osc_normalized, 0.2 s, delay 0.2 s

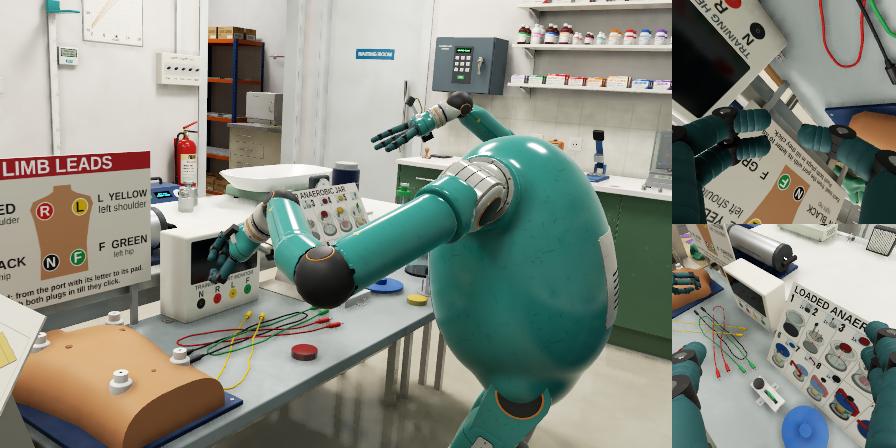R 388 -236 418, 70 51 -50, 59 -81 0, 126, tips 0 -75 146, 12 74 147, -12 74 147. L 544 296 170, 74 -5 -67, -41 75 -52, 19, tips 0 19 129, 12 -17 130, -12 -17 130. Base. Camera -239 1319 558, 43 -88 -21, -89 -45 6

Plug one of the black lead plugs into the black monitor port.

[0.000, 0.000, 0.000, 0.000, 0.000, 0.000, -1.00, 0.000, 0.000, 0.000, 0.000, 0.000, 0.000, 0.000, 0.000, 0.000, -0.029, 0.074, -0.088, -0.030, 0.148, 0.171, 0.70, 0.000, 0.000, 0.000, 0.000, 0.000, 0.000, 0.000, 0.000, 0.000, 0.000, 0.000, 0.000]
